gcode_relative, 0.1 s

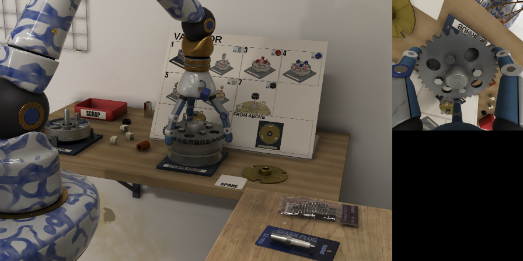R 482 -88 71, -1 0 -100, -28 96 0, 141, tips 0 -80 146, 68 37 147, -69 38 147. Base. Camera -496 -750 473, 79 53 -32, 57 -82 3

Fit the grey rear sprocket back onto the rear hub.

G91 G1 X0.0 Y0.0 Z0.0 A0.0 B0.0 C0.0 S138.0
M100 (thumb) 0.0 -10.0 -2.5
M100 (index) 13.1 7.5 -2.5
M100 (middle) -13.6 8.1 -3.0
